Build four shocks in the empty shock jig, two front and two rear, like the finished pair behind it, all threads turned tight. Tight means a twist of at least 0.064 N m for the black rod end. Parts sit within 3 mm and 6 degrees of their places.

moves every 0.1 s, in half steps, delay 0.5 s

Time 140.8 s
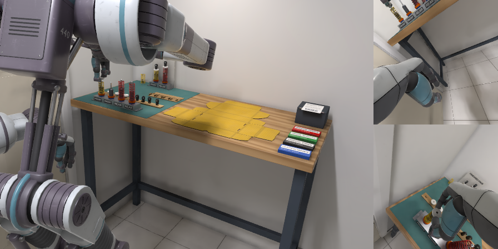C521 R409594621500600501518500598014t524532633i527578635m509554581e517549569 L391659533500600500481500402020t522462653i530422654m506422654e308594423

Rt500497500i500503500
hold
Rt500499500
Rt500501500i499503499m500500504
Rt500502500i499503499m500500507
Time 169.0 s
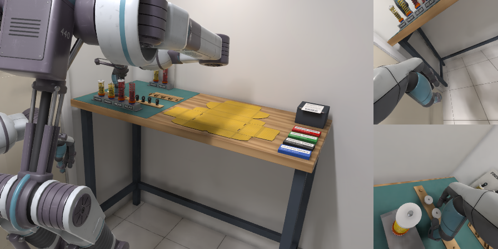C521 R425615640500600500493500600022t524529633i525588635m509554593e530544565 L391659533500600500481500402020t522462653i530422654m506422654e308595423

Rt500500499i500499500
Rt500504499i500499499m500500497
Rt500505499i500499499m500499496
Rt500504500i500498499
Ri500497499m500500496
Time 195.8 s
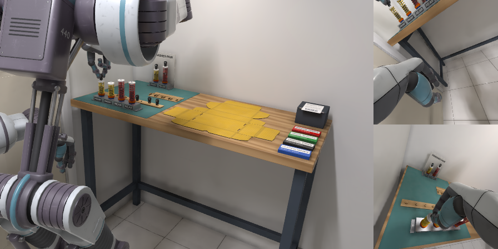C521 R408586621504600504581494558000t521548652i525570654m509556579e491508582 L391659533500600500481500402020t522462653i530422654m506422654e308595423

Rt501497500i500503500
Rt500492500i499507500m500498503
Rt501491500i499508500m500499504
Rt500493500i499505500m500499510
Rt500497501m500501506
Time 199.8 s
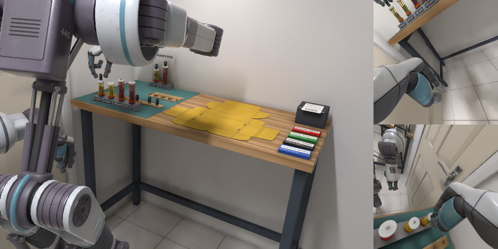C521 R408585622500600500406500467010t521537653i524580654m509554592e522535571 L391659533500600500481500402020t522462653i530422654m506422654e308595423

Rt500505500i500496500
R501498497499506498500t500505500
R502502499500542500500i501496501e541498485
R501502502500580500500i501496501
R503500501501592502500i500499500e584478468
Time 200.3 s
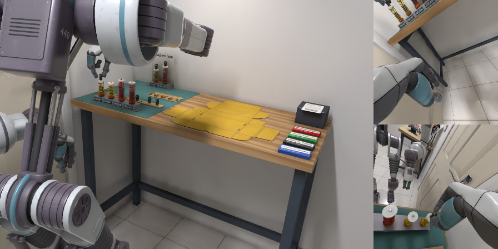C521 R407585622499600500421499439005t522541653i524577655m509554592e513536574 L391659533500600500481500402020t522462653i530422654m506422654e308595423

R502498499501588502500t500506498i500495498m500500499e575462471
R502498499501580502500t501510497i501492497m500499496
R500500500502572504500
R500498500503568503500t502511496i502489496m500500496e534450488
R500498500503568501500t502512496i502488496m500500496
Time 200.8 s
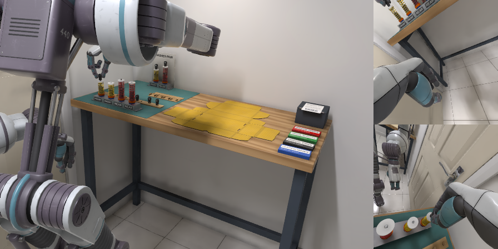C521 R407586622501600499404501471000t521545654i524573656m509555592e520536572 L391659533500600500481500402020t522462653i530422654m506422654e308595423

R502498499501566502500m500500496e511466495
R499500498501566502500t501514495i502486495m500500496
R500498500503570501500t501515495i502485495m500500496
R500500500502576499500m500500496e481508512
R500498500502580499500m500500496
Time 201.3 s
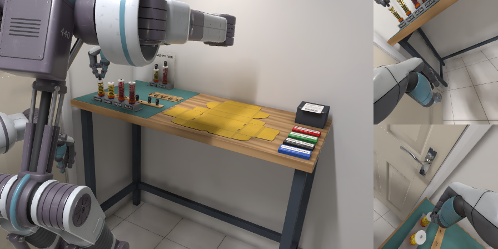C521 R407585622501600500408501538000t522548653i524572655m509554588e533525567 L391659533500600500481500402020t522462653i530422654m506422654e308595423

R500500500502588499500e451510527
R500498500502598499500t501513496i502487496m500501498
R500498500501602497500t501512496i502488496m500502498e412516538
R499500498501602497500t501510497i502490497m500501499
R499498498501576497500t501504499i501496499e420514526
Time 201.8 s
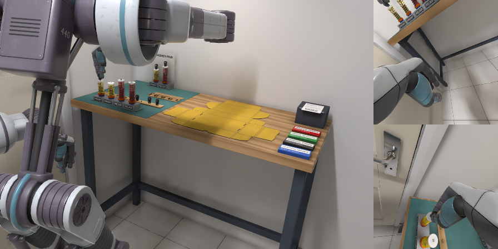C521 R408586622499600499449500586000t522548653i524571655m509554582e533522567 L391659533500600500481500402020t522462653i530422654m506422654e308594423

R499498498500544496500t500500499i500500499m500499501
R502498499500520496500t500499500i500501500m500499501
Rm500499501
Ri499501500
Rt500498500i499502500
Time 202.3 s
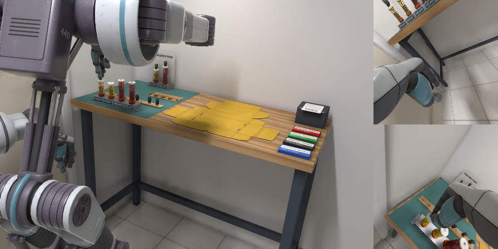C521 R408586622498600500533501594000t522548653i524572655m509556579e516527575 L391659533500600500481500402020t522462653i530422654m506422654e308595423

Rt501493500i499506500m500500503
Rt500490500i499508500
Rt500493500i499505500m500500508
Ri500501500m500500505
Rt500499500
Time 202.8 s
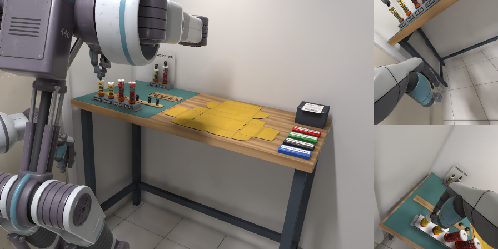C521 R408586622500600500545500589000t521546653i524574655m509554580e509528577 L391659533500600500481500402020t522462653i530422654m506422654e308594423

R500500500500490500500m500500503
R499502503500450500500
R499500503498410501500e590474472
R502500499498392501500m499500503
R502498499501390502500e594480459
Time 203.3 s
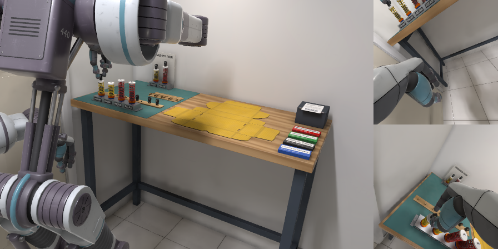C521 R408585622500600500545500589010t521537653i523580655m509554587e509528577 L391659533500600500481500402020t522462653i530422654m506422654e308594423

R500498500500400504500m500500503
R498498501500412504500e554466473
R497502499499420503500
R498498501499426503500e520472490
R500500500497432503500
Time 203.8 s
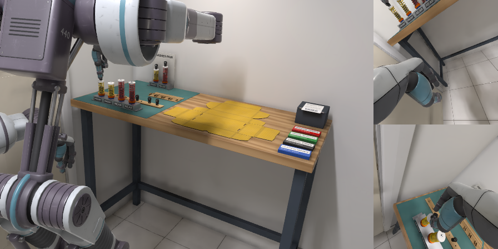C521 R408586622502600499483501599010t521537653i523580655m509554590e522524572 L391659533500600500481500402020t522462653i530422654m506422654e308595423

R501498502499434503500
R498502501499434503500
R496500502499434503500e483552507
R496498500498434501500e473584507
R497500499498432501500e456606508
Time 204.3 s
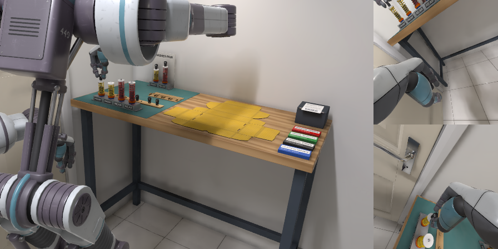C521 R407586622501600500420501560010t521537653i523580655m509554592e534517567 L391659533500600500481500402020t522462653i530422654m506422654e308594423

R498498501497420499500e427616513
R499502498497406499500t500501500i500498500e403598521
R498504496497396499500
R497498499499390498500t501506498i501493498m500500498
R497498499500386496500t500502500i500498500m500500501e385464545
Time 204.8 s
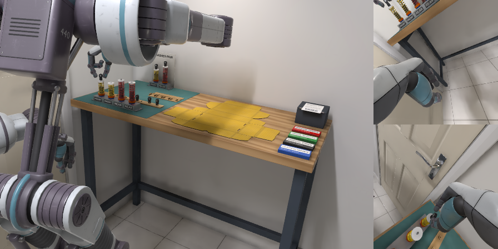C521 R407585622500600501400500504010t521537653i523580655m509554592e531527568 L391659533500600500481500402020t522462653i530422654m506422654e308595423

R499500498500390496500t500503500i500496500e395426545
R500498500498426496500i500499501e432430530
R503496501498476496500t500502500i501496500
R504502498500536496500t500503500i501496500e532486498
R503500501501582497500i500497500
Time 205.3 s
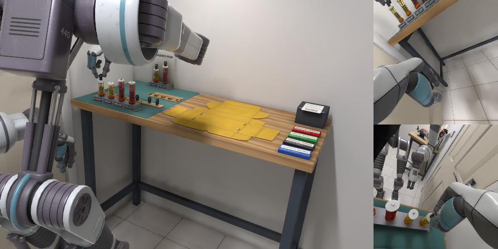C521 R407585621498600500434499424005t522539652i524575654m509554592e509544574 L391659533500600500481500402020t522462653i530422654m506422654e308594423

R503498503500606500500t500503500
R503500501499612503500t500499500
R500500500501610502500t501506498i501492497m500500498
R500500500501606502500t502514496i503485495m500499496e601470463
R500500500502594504500t502519494i503481493e588418472
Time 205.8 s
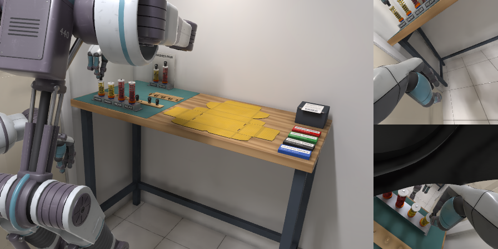C521 R407585621500600501454501411000t522542653i525571655m509554593e498533579 L391659533500600500481500402020t522462653i530422654m506422654e308594423

R503498501502578504500m500500496e564404482
R502500499502570504500t502517494m500500496
R502500499502568504500i503483493m500500496
R502498499502566504500m500500496e523472488
R504500498501564502500m500500496
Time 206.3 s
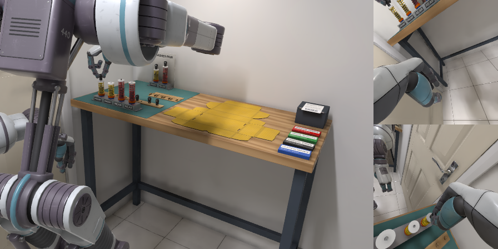C521 R407586622502600499401502488000t522544652i525568654m509554591e523534570 L391659533500600500481500402020t522462653i530422654m506422654e308594423

R502500499502564499500
R500500500502570499500m500500496
R498498501502576499500
R500498500502578499500
R500498500502588499500m500501498e452514524
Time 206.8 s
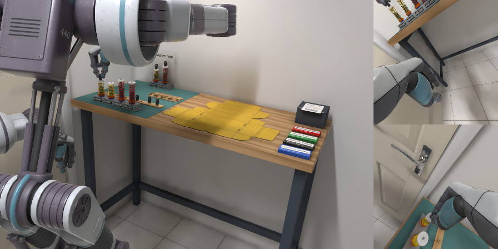C521 R407586622500600499412500548000t522545652i525568654m509554585e534517567 L391659533500600500481500402020t522462653i530422654m506422654e308595423

R500498500502598499500
R500498500502604499500e412512538
R500500500501606497500t501514496i502486495m500501499
R500498500503582497500t501506498i501494498m500501500e415512531
R497498499502548495500t500499500i500501500m500500501
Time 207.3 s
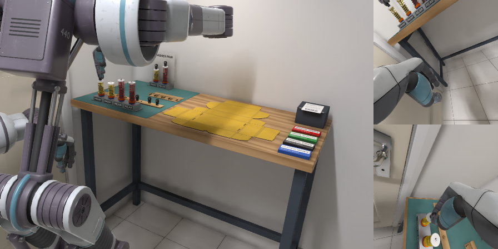C521 R408586622499600499460501592000t522545652i525568654m509554580e531518568 L391659533500600500481500402020t522462653i530422654m506422654e308595423

R500498500500520496500m500499501
hold
Rt500499500i500500499
Rt501498500i500502500
Rt501494500i499508500m500500502
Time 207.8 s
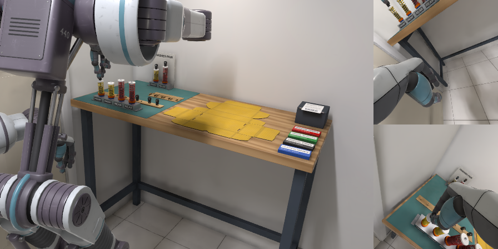C521 R408586622498600500540501592000t522544652i525569654m509555579e512523576 L391659533500600500481500402020t522462653i530422654m506422654e308595423

Rt500492500i498510500m500497505
Rt500495500i499507500m500500508
Rm500500506
Rt500501501i500501501m500500504
Rm500500503
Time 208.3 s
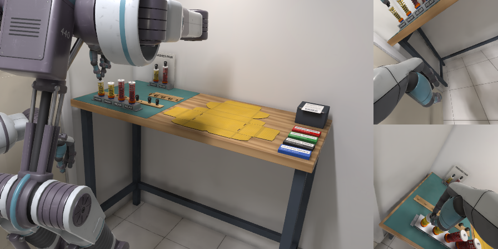C521 R408586622500600500545500590001t522541653i525571654m509554580e509523578 L391659533500600500481500402020t522462653i530422654m506422654e308595423

R500500500500494500500
R500500500500460500500m500500503
R500500500500422500500m499500503e576480475
R502500499501402502500m499501502
R502498499499398503500m500501502e590482461
